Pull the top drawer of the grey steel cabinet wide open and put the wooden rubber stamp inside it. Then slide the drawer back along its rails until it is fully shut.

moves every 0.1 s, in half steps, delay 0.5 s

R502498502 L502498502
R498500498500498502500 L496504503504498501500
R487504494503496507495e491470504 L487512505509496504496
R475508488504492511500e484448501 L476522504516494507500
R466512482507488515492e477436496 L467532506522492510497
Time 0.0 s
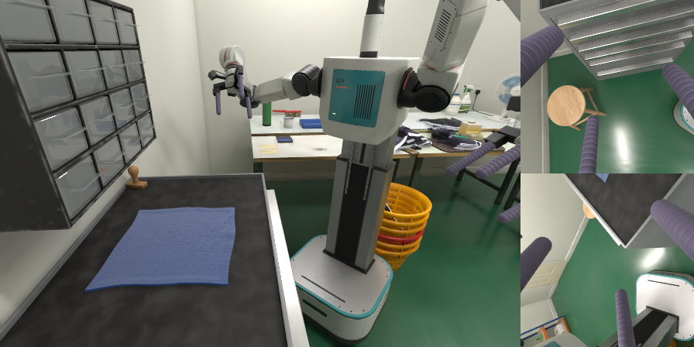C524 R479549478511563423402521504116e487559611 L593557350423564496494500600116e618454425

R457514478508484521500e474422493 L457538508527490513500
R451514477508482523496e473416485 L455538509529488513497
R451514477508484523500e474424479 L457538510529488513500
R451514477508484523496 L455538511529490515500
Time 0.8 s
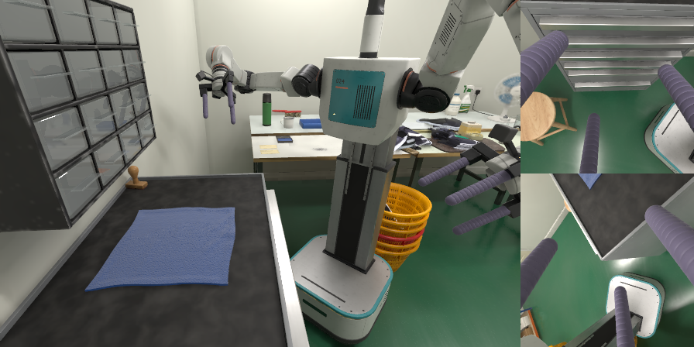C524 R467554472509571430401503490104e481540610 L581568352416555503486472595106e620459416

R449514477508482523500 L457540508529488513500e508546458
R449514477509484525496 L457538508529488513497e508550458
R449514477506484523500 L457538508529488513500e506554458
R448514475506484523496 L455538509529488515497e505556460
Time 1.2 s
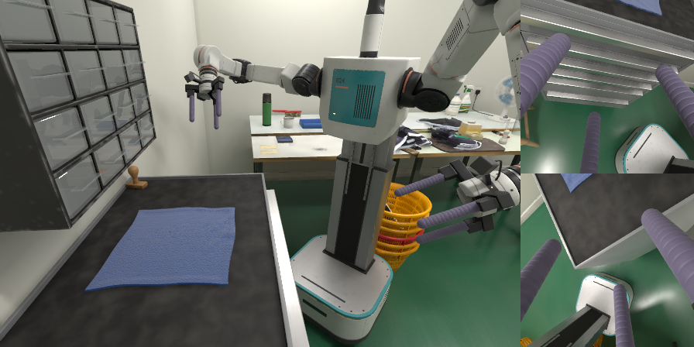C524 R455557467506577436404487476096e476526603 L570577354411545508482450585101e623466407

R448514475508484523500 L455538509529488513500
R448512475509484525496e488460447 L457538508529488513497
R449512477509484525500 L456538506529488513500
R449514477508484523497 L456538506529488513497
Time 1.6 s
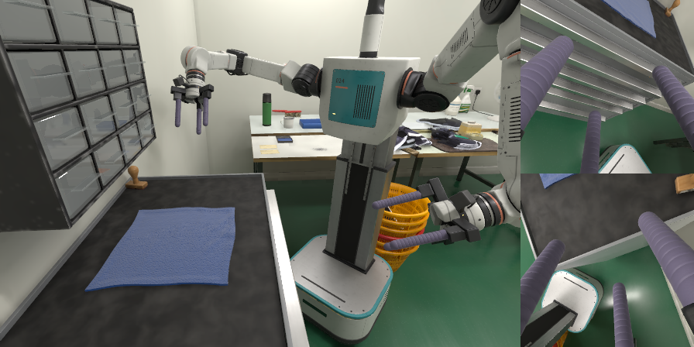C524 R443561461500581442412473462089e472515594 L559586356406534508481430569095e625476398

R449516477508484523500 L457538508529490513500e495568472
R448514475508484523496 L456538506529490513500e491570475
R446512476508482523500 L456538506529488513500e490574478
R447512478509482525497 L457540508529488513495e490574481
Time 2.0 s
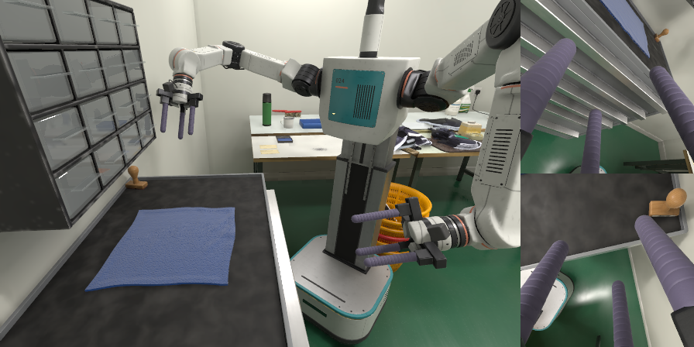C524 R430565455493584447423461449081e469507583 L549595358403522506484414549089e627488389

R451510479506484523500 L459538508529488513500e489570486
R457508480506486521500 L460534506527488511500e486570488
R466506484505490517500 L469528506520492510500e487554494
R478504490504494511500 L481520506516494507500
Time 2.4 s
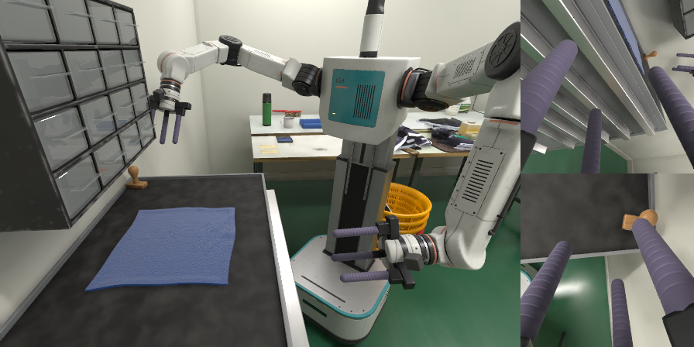C524 R418569450486586452438454436074e466502572 L538604359401511502490404527086e626503383

R489500496501496506500 L491510504
R498496498 L496502503502498502500
L500498502
R502498502
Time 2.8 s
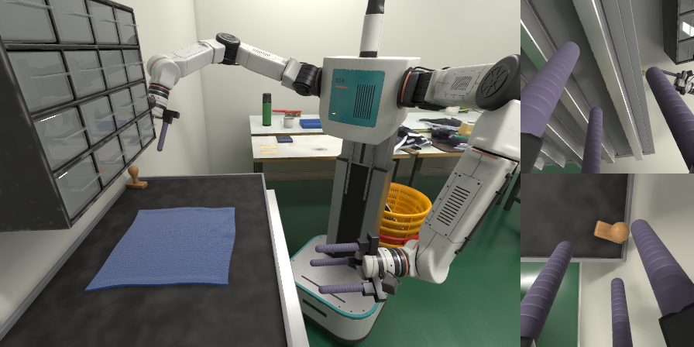C524 R407572445477586455455449427071e465501563 L529612360400502495498400505081e625518380

hold
hold
hold
R505494503 L502496502
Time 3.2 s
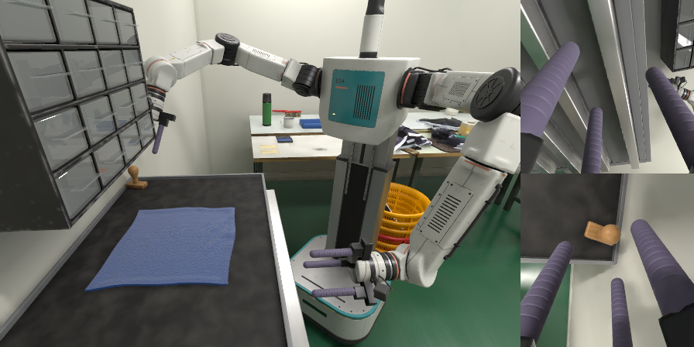C524 R405572443475586455459449425071e465501559 L526615360400500493500400500081e624523379

hold
L502496502
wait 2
R497514494500500500496 L488498500
R487534486500500500490 L472498501
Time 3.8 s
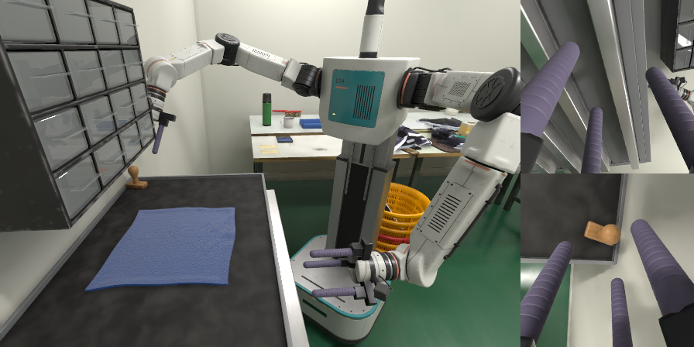C524 R405572443475586455459449425071e465501560 L526615360400500493500400500081e624523379

R480550479 L461500499500502500500
R477558476500500500495 L459500500
R479554477 L459500500e463508509
R486542480498500502496 L460498502
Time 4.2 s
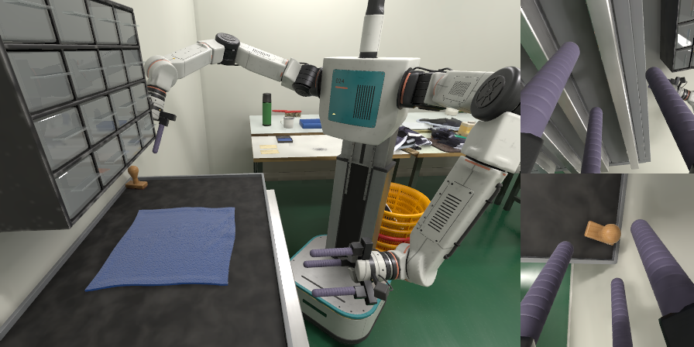C524 R405572443475586455459449425071e465501560 L526614360400500493500400500081e624523379

R491532485 L466496502
R496524489 L476498501
R499510492 L488498500
hold
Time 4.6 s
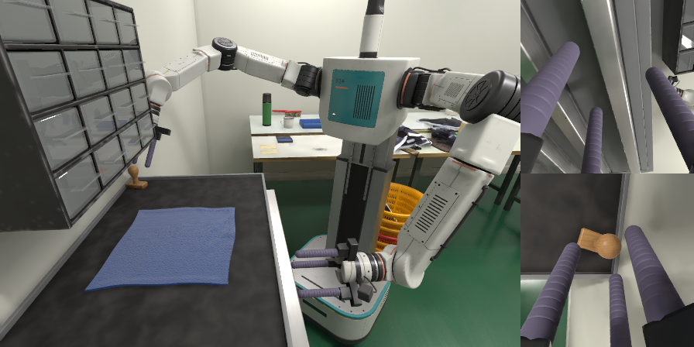C524 R400585438476586456458449424056e463505552 L517615360400500494500400500081e619525380

hold
R504496501500500500460 L502498502500502500460
R502498502500500500460 L502498502500502500460
R502498502500500500460 L502498500500500500460
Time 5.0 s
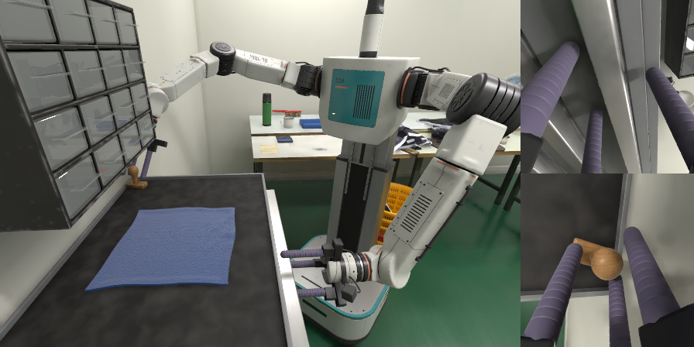C524 R397592435475586455459449425052e461510546 L510615360400500494500400500081e614526381

R502498502500500500469 L502498500500498500460
L502498502500500500460
L502498502
hold
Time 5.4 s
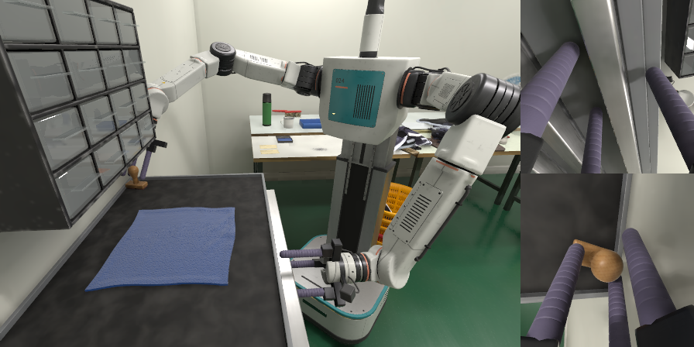C524 R397592435475586455459449425038e461510546 L510615360400500495500400500078e613526382

hold
hold
hold
hold
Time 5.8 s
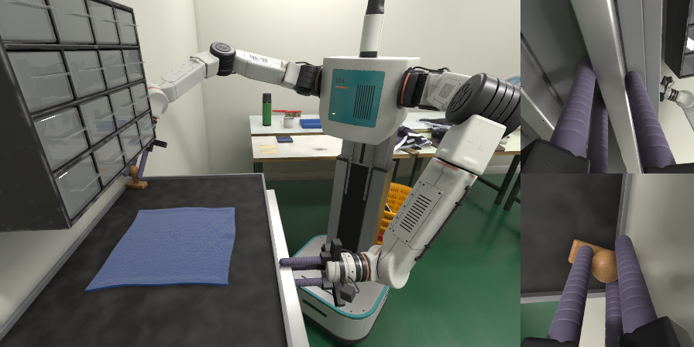C524 R397592435475586455459449425030e461510546 L510615360400500494500400500037e613526382

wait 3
R521486502 L519500503
R541472502 L537500503
R567460501 L562500504e527492493
R590458501500496500500 L585500506e537490491
R605468496500492500500 L595500506e547486491
R610484491502490500500e509474506 L595500506e551490490
R610494489502488500500 L591500505e551488492
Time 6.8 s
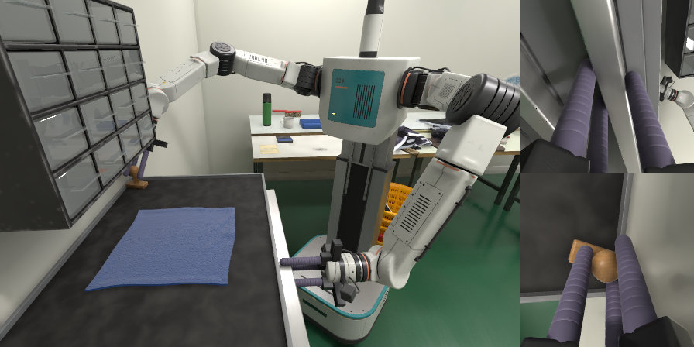C524 R399591435475586455459449425030e462509547 L510615360400500494500400500037e614526381

R608496490500488500500 L587500506e550488495
R608498490500488498500 L586500504500500498500e552490496
R610494489500488498500 L591500505e548494497
R612492489500488500500 L593500505e547492499
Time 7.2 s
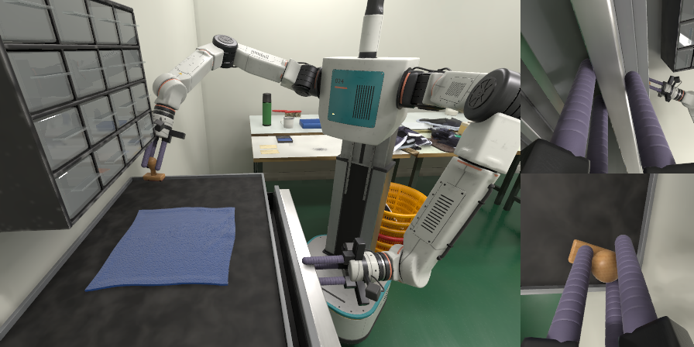C524 R416584435476585454461448424030e464502554 L525615361400499494501400500037e623523379

R612494491500488500500 L593500505e549494501
R610496491502490500500 L591500505e549494503
R608494490500488500500 L589500505e545494504
R608494490500488498500 L588500504e548494505
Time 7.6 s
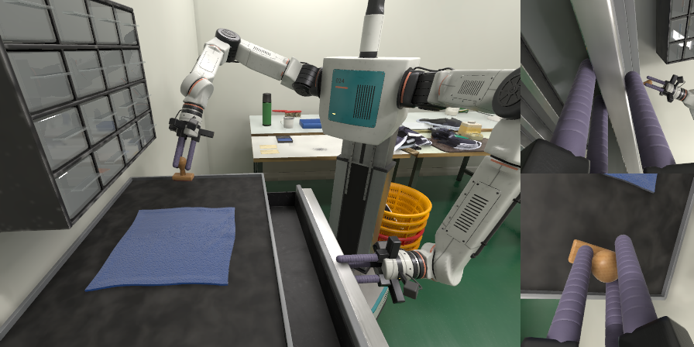C524 R440583432480586452468448421030e466497555 L544615362400500494500400500037e635521378

R608494490500488498500 L588500504e550496507
R608496490500488500500 L590500503e546498507
R610496491500488500500 L588500504e542498508
R610496491500488500500 L582500503e538498509
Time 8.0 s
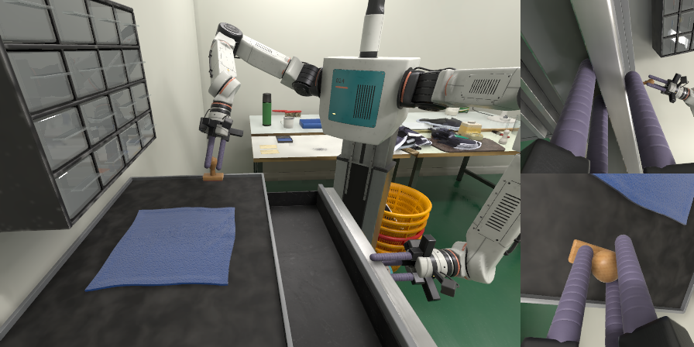C524 R465582429484586451475448418030e468492552 L564615363400500494500400500037e647519378

R608498490500488498500 L572500503e532498508
R606504490500486498500 L551500500
R606512490500484500500 L533500500
R604524488500482500500 L516500499
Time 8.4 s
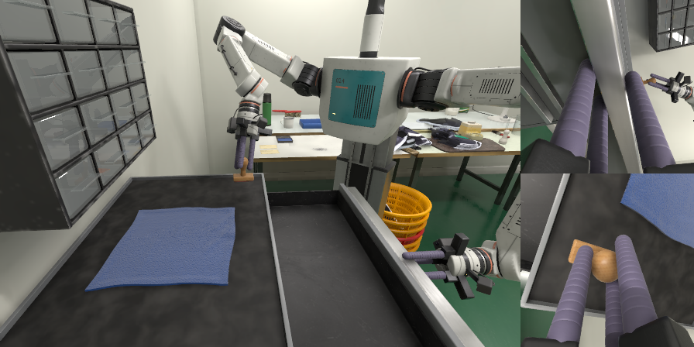C524 R489582427489586450482448416030e470487545 L583615364400500494500400500037e658518380

R601532487500480498500
R595536488500480498500
R586536490498480498500
R566528492498484498500
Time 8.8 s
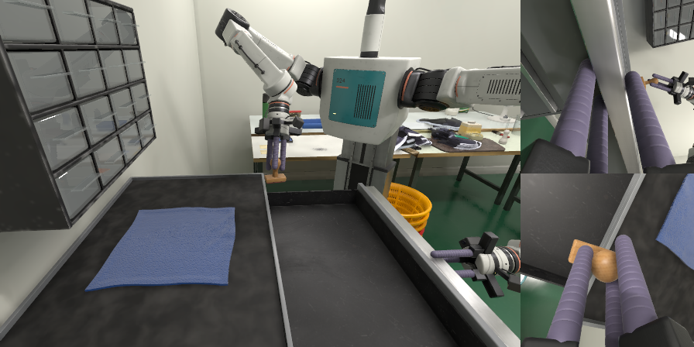C524 R513582424494586449491449415030e475483533 L599615365400500495500400500037e666518382

R542518496500490498500
R520508500500494500500
hold
hold
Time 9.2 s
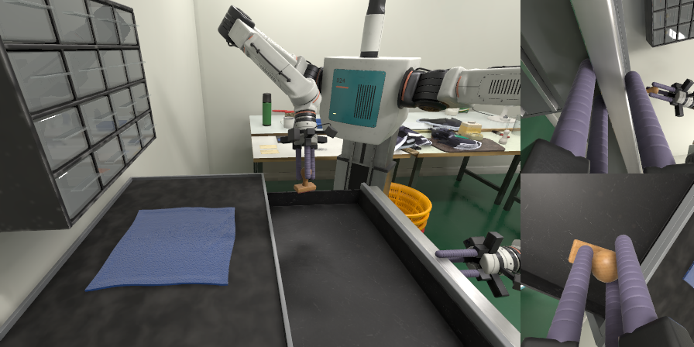C524 R536589421501586449503449414030e480483516 L601615365400500495500400500037e668518382

hold
hold
hold
R498498502
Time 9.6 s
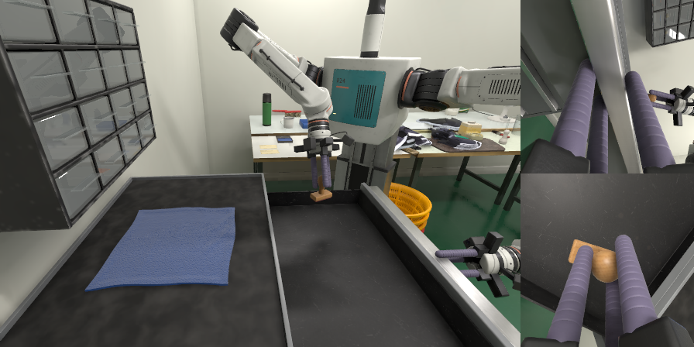C524 R546594419506586449510449415030e482486508 L601615365400500495500400500037e668517382

hold
R498498502
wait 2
R500520502
R500544502
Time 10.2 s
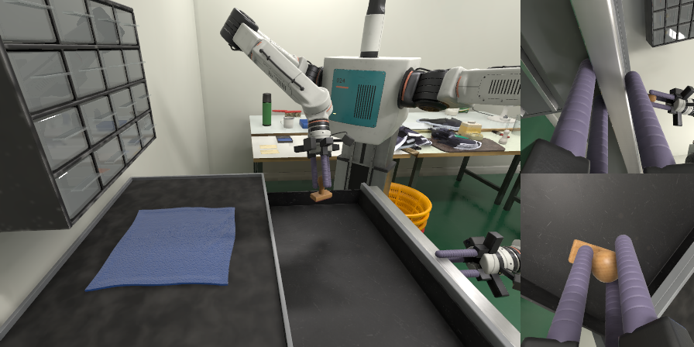C524 R546594419506586449510449415030e482486508 L601615365400500495500400500037e668518382

R500566502
R498580502
R500576502
R500562502
R501544504
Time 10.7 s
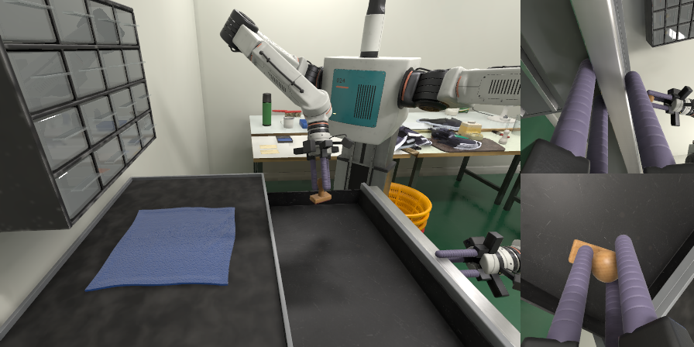C524 R546596419506586449510449415030e482487508 L601615365400500495500400500037e668518382

R501528504
R498512502
hold
hold
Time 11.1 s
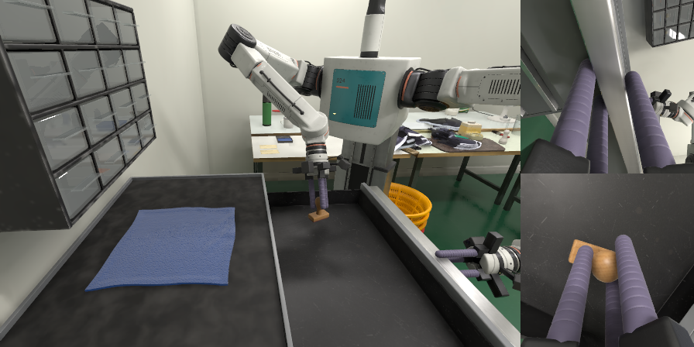C524 R546614419506586449510449415030e481498500 L601615365400500495500400500037e668517382

R500498502500500500500
hold
hold
hold
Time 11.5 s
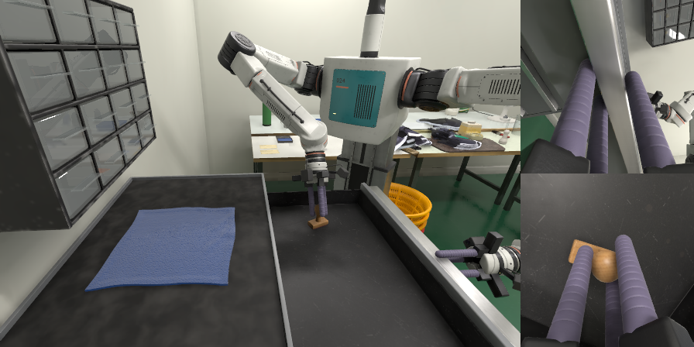C524 R546619419506586449510449415030e480504498 L601615365400500495500400500037e668518382

R500498502500500500535
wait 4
R498486511
R498470521
R498444521
